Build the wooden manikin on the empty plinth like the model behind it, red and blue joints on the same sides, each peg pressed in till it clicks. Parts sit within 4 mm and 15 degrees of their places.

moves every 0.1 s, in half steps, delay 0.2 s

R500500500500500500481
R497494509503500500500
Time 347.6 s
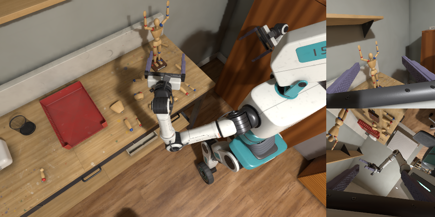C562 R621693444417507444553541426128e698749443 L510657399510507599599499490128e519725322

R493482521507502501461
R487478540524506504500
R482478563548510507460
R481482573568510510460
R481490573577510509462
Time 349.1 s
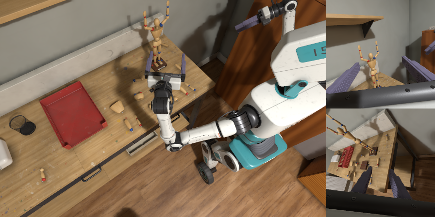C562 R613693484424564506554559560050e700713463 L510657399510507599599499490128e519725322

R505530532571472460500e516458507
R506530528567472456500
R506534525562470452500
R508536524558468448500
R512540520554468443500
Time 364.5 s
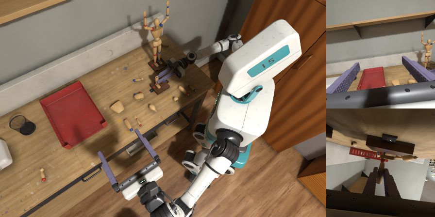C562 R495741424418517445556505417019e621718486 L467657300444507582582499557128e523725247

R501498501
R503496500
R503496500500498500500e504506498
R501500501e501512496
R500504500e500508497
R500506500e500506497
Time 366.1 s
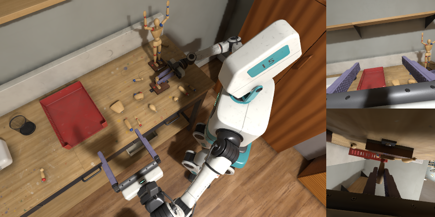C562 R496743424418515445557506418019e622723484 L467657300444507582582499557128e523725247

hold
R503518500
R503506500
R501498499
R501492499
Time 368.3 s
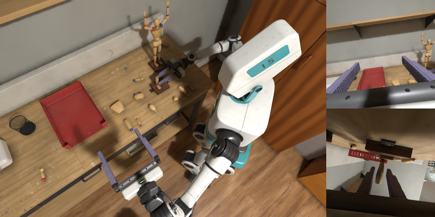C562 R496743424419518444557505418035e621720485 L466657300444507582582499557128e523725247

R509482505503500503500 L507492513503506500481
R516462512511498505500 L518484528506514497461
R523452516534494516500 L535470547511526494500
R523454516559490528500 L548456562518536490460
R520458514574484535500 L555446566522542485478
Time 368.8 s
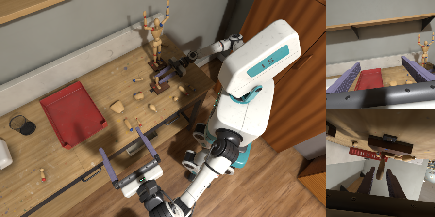C562 R498738426419519445558513419035e625714487 L469655304450505587586496550103e522723247

R516462512580480538504 L557440562526544484477
R513468510582478536500 L557434554531544479500
R512472508582478536508 L551428545533542474500
R509474508580474535500 L541422536536538468500
R509474508581472533503e500478503 L526418528539536462500
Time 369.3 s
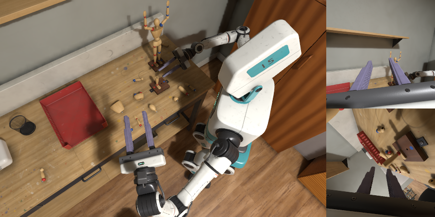C562 R503727429419531449552577464042e629704488 L484638321487488598596473509050e516717250

R507476507581470533500e496484502 L502418518543532458500
R509476505580468532504e492492500 L480422512544524454500
R507480504580464529500e489488503 L455436510543516449500
R506478506580462529500e484492502 L435452510540510447500
R506478506579460528500e482492502 L415474513537502447500
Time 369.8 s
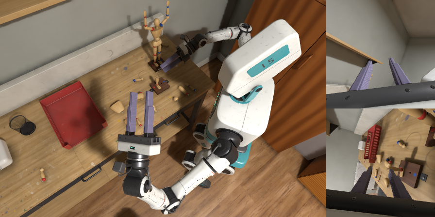C562 R506720431421543456523587544050e628700489 L486617327503453588575443467050e509719259

R509480505577460526500 L407496519531494450500
R506480506577456526500 L404520525524488451500
R506480506574456524500 L412536529517484456500
R504484504563462518500 L430542527510484466500
R503488503550468514500 L451542525505484474500
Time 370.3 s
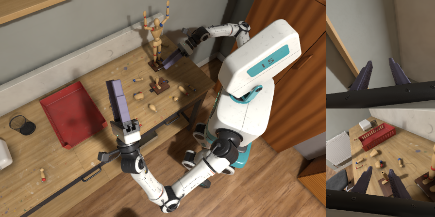C562 R507715433425555462477533592050e622698489 L462615333473435571544426449050e513719253

R503488503543470513500 L460540525502486480500
R504488501543470513500 L461544521499484480500e523426464
R503488503548466513500 L460556522498482479500
R503488503550464511500 L460564525495480479500
R503486503551460513500 L463576533491478478500
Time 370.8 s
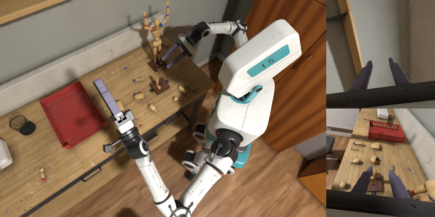C562 R509711434429562467448484584050e617697490 L449626340449441563534420451050e520701242

R504486504557456513500 L467592540485474475500
R503486506554458513500 L477602544477470475500
R503488503543464510500 L487604543471470478500
R503492503530474506500 L497604541467472480500
R501494501518484504500 L504602540460476481500
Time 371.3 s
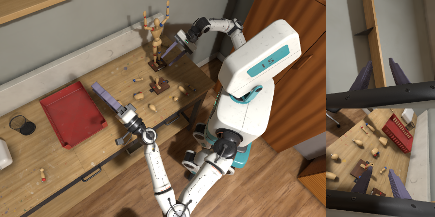C562 R509707435433569473427445540050e611694489 L441649350425462553526408471050e514698247

R501498501510492501500e500490497 L511600538454480481500
Re501492499 L517598538451482484500e466486542
L518596539447488486500
L521594539442494486500
L524596539439500486500
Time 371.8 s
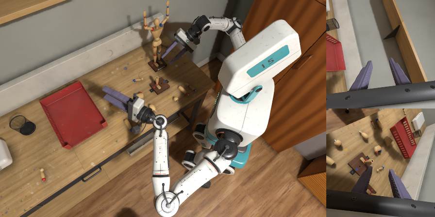C562 R510706435434571475425439525050e610693489 L444677361411495545513402515050e505696258

L526590539439504486500
R500498500 L526588536436508486500e474472553
Re503498500 L525586532433512486500
L526582525432516488500
R500498500 L529580519430520486500
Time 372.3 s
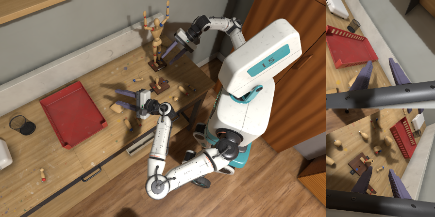C562 R510707435434571475425439525050e610693489 L451703371414532539503426568050e498690272

L526578511432520485500
L520568502436520486500
L517554497446518487500
L514542491456514488500
L508528491469510492500
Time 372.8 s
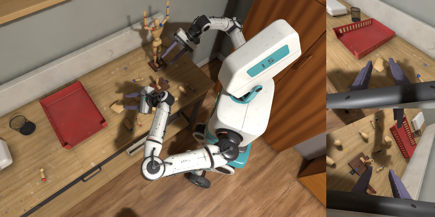C562 R510706435434571475425439525050e610692489 L457723374425563523513480597050e494683286

L506516494481508493500
L501510496490504496500
hold
L500500500
hold
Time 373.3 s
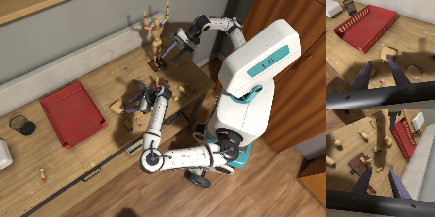C562 R510706435434571475425439525050e610692489 L459729372431571514520500598050e494682289

hold
B500500498
B500500491
B500500482
L501500501 B500500473
R501500501 B500500464
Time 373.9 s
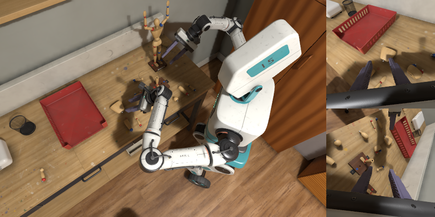C562 R511706437434571476425439526050e614692489 L459729375431571515521500598050e492682292

L500500503 B500500456
R501500501 B500500448
L501500501 B500500442
B500500436
L501500501 B500500431
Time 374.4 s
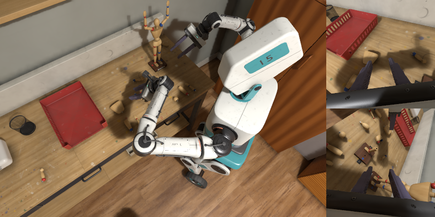C562 R527706451431571487431439538050e638692485 L465729399434571526537500593050e483682313

R501500501 B500500427
B500500423
B500500421
L500500500500502500500 B500500420
B500500420
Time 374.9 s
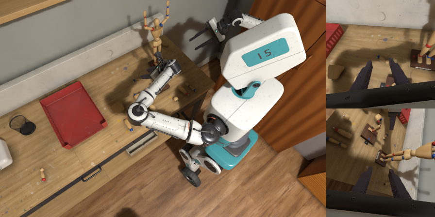C562 R557706469430571507444439556050e675692470 L484729435444571543561500579050e477682349

B500500421
B500500423
B500500426
B500500430
B500500435
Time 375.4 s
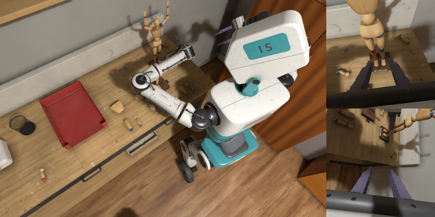C562 R594706478435571527463439570050e707692444 L514729468460571558582500557050e482682387

B500500440
B500500447
B500500454
R497500500 L499500499 B500500462
B500500470
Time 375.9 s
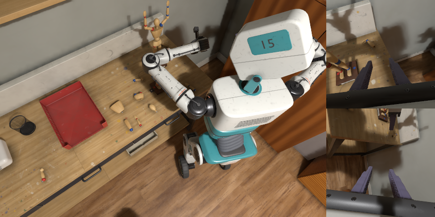C562 R624706477443571542480439577050e725692420 L544729486474571566593500536050e493682413

B500500479
L497500500 B500500489
R497500500 L497500500500498500500
hold
hold
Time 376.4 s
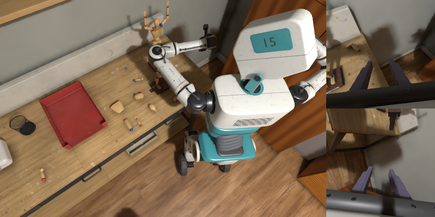C562 R634706475447571546487439578050e729692412 L555729490480571568596500528050e497682421

hold
L490496507500494500500
L475494518501484501497
L454504531503468506500
L436520541506454508500
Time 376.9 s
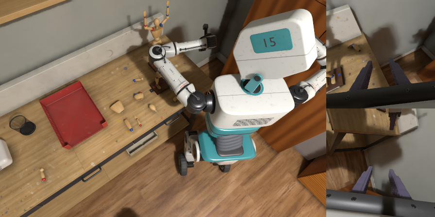C562 R634706475447571546487439578050e729692412 L553728491477571567595500532050e498682421

L428534547510448510500
L425540550513446512500
L423544549515448514500
L423548549516452512500
L429550546514462511500
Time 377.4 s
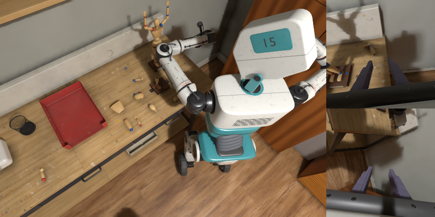C562 R634706475447571546487439578050e729692412 L535736503444563554571503571047e510688429

L440550540512474508500
L458540527507488504500
L474526516
L487514507501500501500
hold
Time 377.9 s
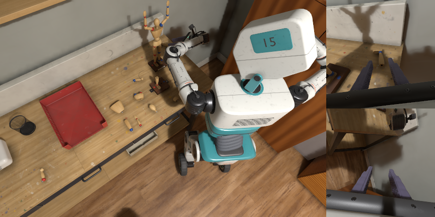C562 R634706475447571546487439578050e729692412 L519748513427554542550500587047e517696433

L501500501
hold
hold
hold
L489514506
L478528512
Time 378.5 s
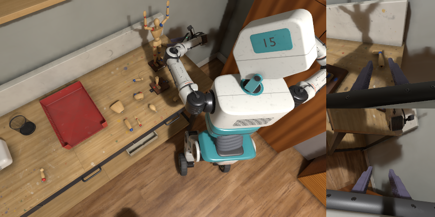C562 R634706475447571546487439578050e729692412 L518749514426553542550500587047e517697433

L476534513499502499500
L479530513499502499460
L486522509501500499460
L493514504501500499460
L496506502
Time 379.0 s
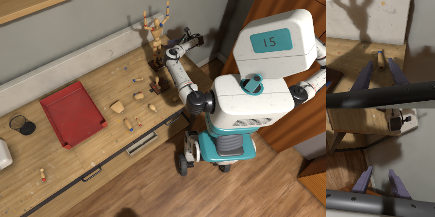C562 R634706475447571546487439578050e729692412 L513756517427554542550500587047e517701432

L497500500500500500465
hold
hold
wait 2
L508484497e501484501
L521468490
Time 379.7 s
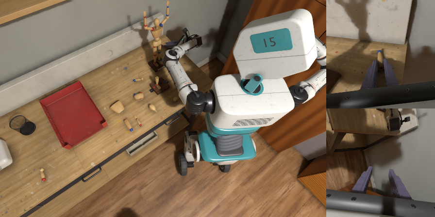C562 R634706475447571546487439578050e729692412 L512757517427554542550500587019e516701432

L542450476500498494500
L560438466501496487500
L572438459501492476500
L578446456499486466500
L581452455499482458500
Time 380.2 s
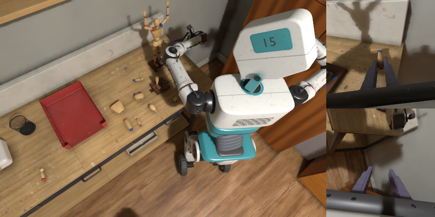C562 R634706475447571546487439578050e729692412 L523745512431559542549495587019e516693432

L582460454497480453500e504468498
L581464455496478452500e508446497
L580468457495478453500e510440496
L574474460493478458500e506456494
L564480464493480463500e504470496
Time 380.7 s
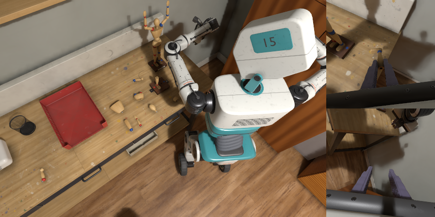C562 R634707475447571546487439578050e729693412 L545734499454583530527481594019e518682432

L547490473494486475500e506478497
L529496484495492487500e503490497
L515500493e501498499
Le501496499
hold
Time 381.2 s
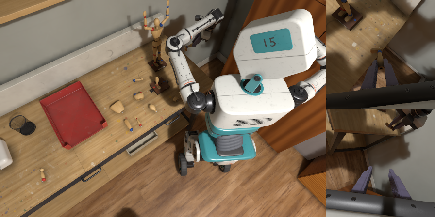C562 R634706475447571546487439578050e729692412 L558730492472594521510481598019e519677431

hold
B499500501
B493500506
B480500516
B466499528
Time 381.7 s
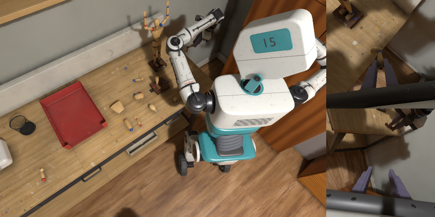C562 R633707474446571546486439578050e728692412 L558730491471594520509482598019e519676429

R497496494 L497496494 B454498537
B446498544
B441498547
B440498548
B444497546
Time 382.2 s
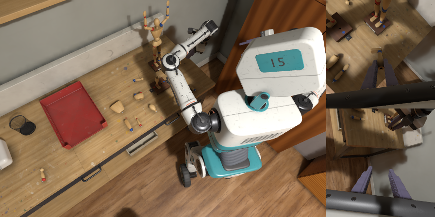C562 R618706452440571537475439575050e722692404 L541730457469594516495482598019e512676391

L500500500 B451498540
B461499532
L500502503 B474499522
R500502503 B488499511
R503504506 L503502506
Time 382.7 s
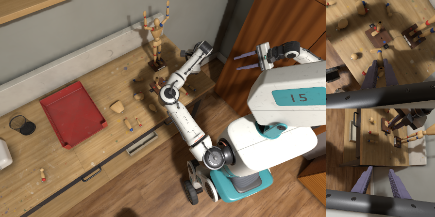C562 R608706427436571529465439571050e717692395 L531730422467594512482481596019e511676353

hold
R500500500
hold
hold
hold
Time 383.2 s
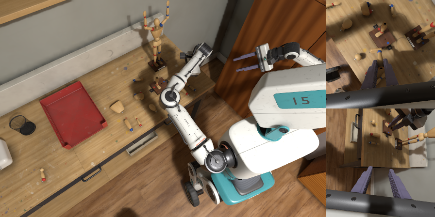C562 R608706428436571529465439571050e717692395 L531730422467594511481482596019e512676353

L492490503503496494500
L482482505507492484500
L466480509515486467500
L452484513520478453500
L444490516520474444500
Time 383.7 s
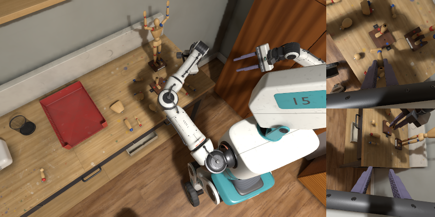C562 R608706428435571529465439571050e717692395 L529727423474596514476480595019e509676351

L442496517517472442500
L441502518514472442500
L440510517510474443500
L441526516506480453500
L449540515505486466500
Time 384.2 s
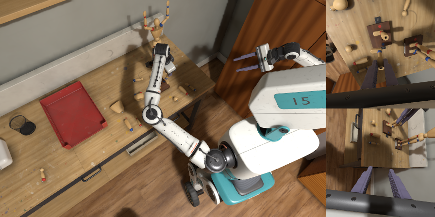C562 R608706427435571529465439571050e717692395 L511726428526592529441491580019e493688337

L469542509502492483500e496520499
L486532503
L497516500
hold
hold
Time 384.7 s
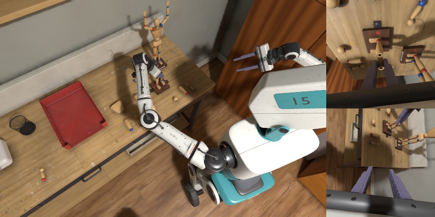C562 R608706428436571529465439571050e717692395 L504735430538586533435500576019e492693336

L500500500
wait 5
L501504501499500499500
L501510501
L500512500
L497508500
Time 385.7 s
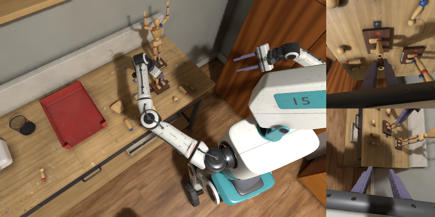C562 R608706428436571529464439571050e717692395 L504736430538587532435501576019e492694336

L499508499
L500508500
L500506500
hold
hold
